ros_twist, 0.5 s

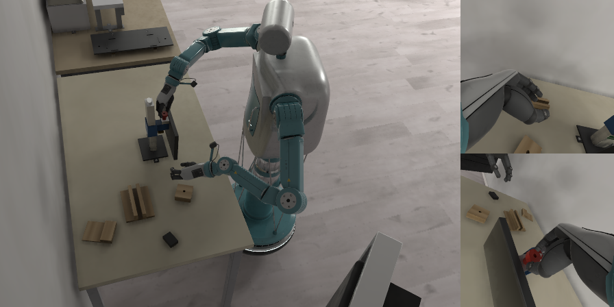R 505 -76 217, 9 11 -99, 64 76 15, 13, tips 14 27 124, 16 66 125, 7 44 65. L 448 236 223, 48 -67 -57, -81 -58 0, 30, tips 16 -24 124, 21 -70 125, 4 -69 125. Base. Camera 465 1312 1596, -13 -63 -76, -99 10 9

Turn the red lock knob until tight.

right_twist: {linear: {x: 0.002, y: 0.002, z: 0.001}, angular: {x: 0.01, y: 0.00, z: -1.78}}
right_gripper: {position: 0.000}
right_thumb: {thumb_x: 0.001, thumb_y: 0.001, thumb_z: 0.000}
right_index: {index_x: 0.001, index_y: 0.001, index_z: 0.000}
right_middle: {middle_x: 0.000, middle_y: 0.002, middle_z: -0.004}
left_twist: {linear: {x: 0.000, y: 0.000, z: 0.000}, angular: {x: 0.00, y: 0.00, z: 0.00}}
left_gripper: {position: 0.030}
left_thumb: {thumb_x: 0.000, thumb_y: 0.000, thumb_z: 0.000}
left_index: {index_x: 0.000, index_y: 0.000, index_z: 0.000}
left_middle: {middle_x: 0.000, middle_y: 0.000, middle_z: 0.000}
cmd_vel: {linear: {x: 0.000, y: 0.000}, angular: {z: 0.000}}
